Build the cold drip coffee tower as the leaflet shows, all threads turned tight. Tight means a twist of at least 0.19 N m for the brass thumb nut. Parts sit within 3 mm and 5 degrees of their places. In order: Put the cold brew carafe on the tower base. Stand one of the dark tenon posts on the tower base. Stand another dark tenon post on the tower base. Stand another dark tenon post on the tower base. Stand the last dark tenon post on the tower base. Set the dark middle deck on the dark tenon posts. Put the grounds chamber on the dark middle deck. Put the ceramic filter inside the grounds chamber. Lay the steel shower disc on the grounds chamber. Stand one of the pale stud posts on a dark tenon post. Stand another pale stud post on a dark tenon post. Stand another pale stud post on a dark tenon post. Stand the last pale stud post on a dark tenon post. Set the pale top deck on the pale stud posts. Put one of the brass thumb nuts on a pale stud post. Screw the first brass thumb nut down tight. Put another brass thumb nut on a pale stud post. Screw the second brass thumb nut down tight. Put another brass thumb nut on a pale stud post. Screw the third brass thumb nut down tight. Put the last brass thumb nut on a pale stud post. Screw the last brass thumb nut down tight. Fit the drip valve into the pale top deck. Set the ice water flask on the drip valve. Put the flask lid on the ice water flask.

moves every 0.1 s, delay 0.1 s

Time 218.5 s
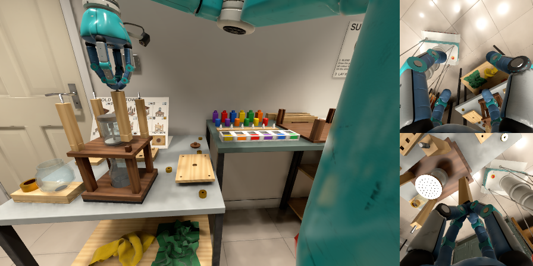C520 R454500328500600498518498402000t500496621i506500622m500509623r494500622e523457344 L404488200500600500402500482077t500545623i545500623m500454623r454500623e398446129 E450520

R501501499497497499500
R501500500498498499500
hold
R501499499
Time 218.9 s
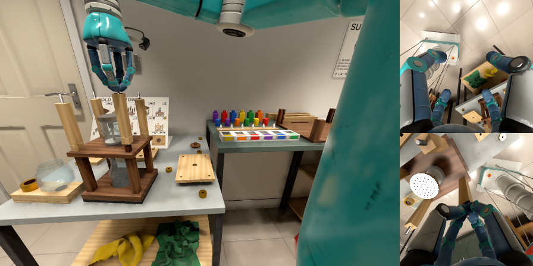C520 R454501328502600494522494403000t500496621i506500622m500509623r494500622e523458345 L404488200500600500402500482077t500545623i545500623m500454623r454500623e398446129 E450520

R501499499
hold
hold
R500501500499501500500
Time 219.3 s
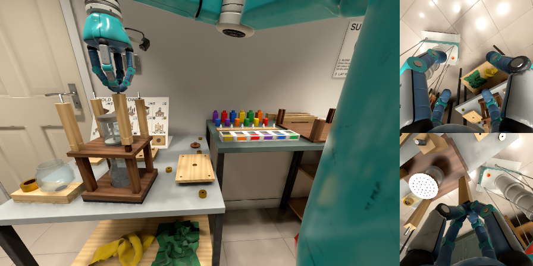C520 R454501328502600494522493403000t500496621i506500622m500509623r494500622e523458345 L404488200500600500402500482077t500545623i545500623m500454623r454500623e398446129 E450520

R500503500499502500500
R501504499
R501505499
R501506500
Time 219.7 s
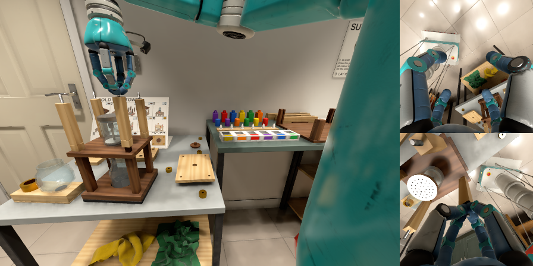C520 R454503328502600493521492402000t500496621i506500622m500509623r494500622e523459345 L404488200500600500402500482077t500545623i545500623m500454623r454500623e398446129 E450520

R500507500
R500507499
R501506499
hold
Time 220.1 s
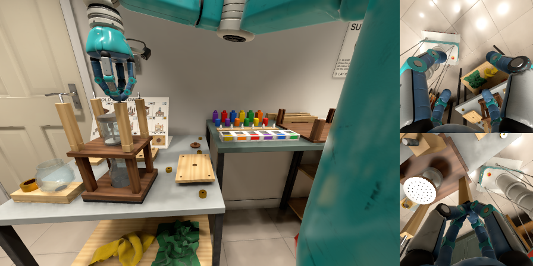C520 R454506328502600493521492402000t500496621i506500622m500509623r494500622e523461345 L404488200500600500402500482077t500545623i545500623m500454623r454500623e398446129 E450520

hold
hold
Rt500521483i467500470m500466469r533500470
Rt500508495i486500492m500486492r514500492
Rt500499500i501500500m500501500r499500500
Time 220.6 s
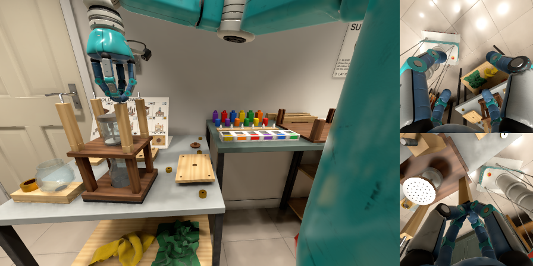C520 R454506328502600493521492402000t500496621i506500623m500509623r494500622e523461345 L404488200500600500402500482077t500545623i545500623m500454623r454500623e398446129 E450520

R501501500t500498500i502500500m500502500r498500500
Rt500497500i503500500m500502500r498500500
Rt500496499i503500499m500503499r496500499
Rt500493501i508500500m500505500r493500500
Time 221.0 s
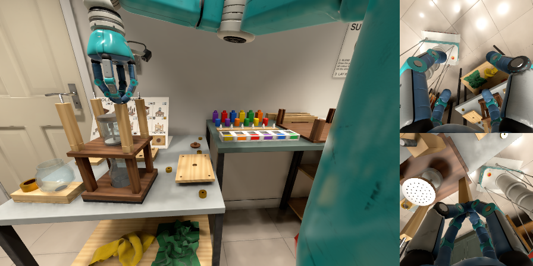C520 R454507328502600493521492402005t500493621i508500623m500512623r491500623e523461345 L404488200500600500402500482077t500545623i545500623m500454623r454500623e398446129 E450520

Ri507500500
Rt500495502m500502501
Rt500497501
R500498499t500498501
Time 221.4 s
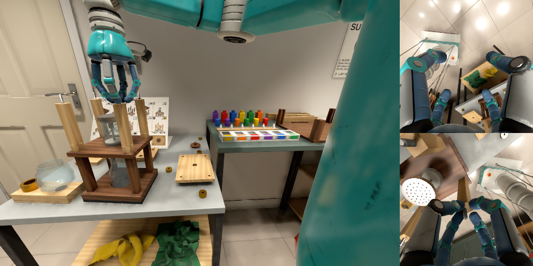C520 R454507328502600493521492402016t500487622i515500623m500516623r485500623e523461345 L404488200500600500402500482077t500545623i545500623m500454623r454500623e398446129 E450520

hold
hold
hold
R501497500 L501497499
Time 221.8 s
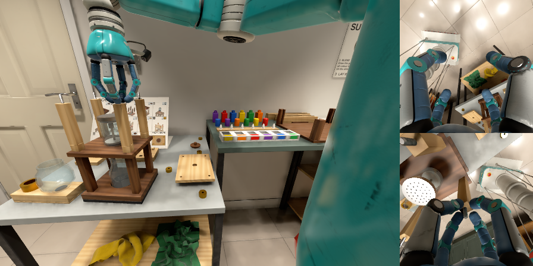C520 R454507328502600493521492402017t500485623i516500623m500515624r485500623e523461345 L404488200500600500402500482077t500545623i545500623m500454623r454500623e398446129 E450520

R501492500e500495500 L501492499e498498501
R501485499e500488499 L501486500e497494501
R501479499e499484499 L501480500e496490502
R501475499e499481499 L501475499e496487502
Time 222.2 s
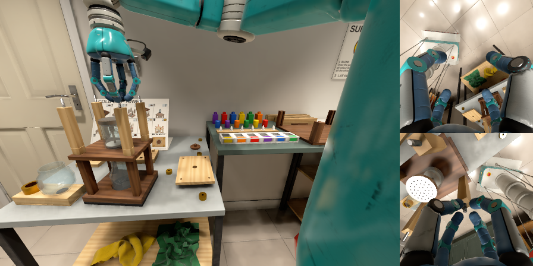C520 R454506328502600493521492402017t500485623i516500623m500515624r485500623e523462345 L404487200500600500402500482077t500545623i545500623m500454623r454500623e397448130 E450520

R500473500e499478499 L501473499e497484502
R501476499e499479499 L501476499e498483501
R501479499e500481499 L501479500e498483501
R501479500e500481499 L500479500e498483501
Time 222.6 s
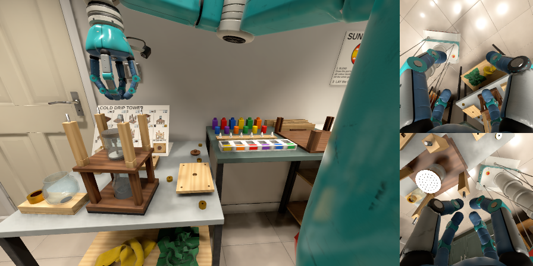C520 R454505328502600493521492402017t500485623i516500623m500515624r485500623e523462345 L404486200500600500402500482077t500545623i545500623m500454623r454500623e396451131 E450520

R500479500e499480499 L500478500e499483501
R500480499e499482499 L501480499e499485500
R501481499e499483500 L501481499e499486500
R501482500e500484500 L501483499e498486500
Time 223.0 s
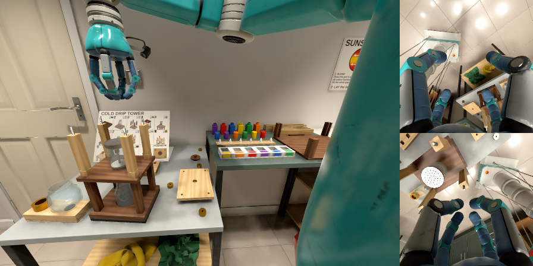C520 R454505328502600493521492402017t500485623i516500623m500515624r485500623e523462344 L404486200500600500402500482077t500545623i545500623m500454623r454500623e396452131 E450520

R501479500e500481500 L501479500e498484501
R501479499e499481500 L501479500e498484501
R501479499e499481500 L501479499e498484501
R500480499e499481500 L501480499e498484500
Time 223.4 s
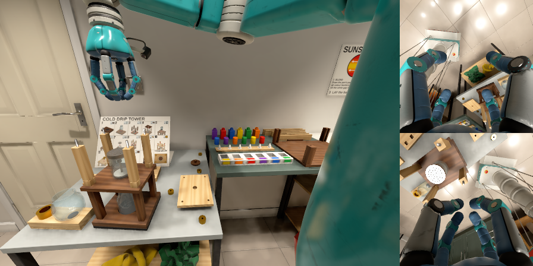C520 R454506328502600493521492402017t500485623i516500623m500515624r485500623e523463344 L404487200500600500402500482077t500545623i545500623m500454623r454500623e395454132 E450520

R500481500e499481500 L500482500e498484500
R501487500e500487500 L500487500e498490500
Le498498500
L501498499
